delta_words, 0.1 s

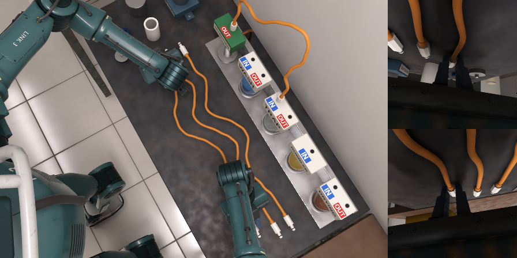R 149 1124 5, 30 79 -53, 86 0 50, 13. L -120 1124 467, -32 78 53, -87 -1 -50, 13. Base. Camera 1140, 0 97 23, 100 0 0

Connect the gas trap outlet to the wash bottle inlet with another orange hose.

R left 1 up 11 away 1 tipaway 3 cw 1 tipleft 1 close 13 L up 11 near 1 tipnear 3 ccw 1 tipright 2 close 13 B500500500
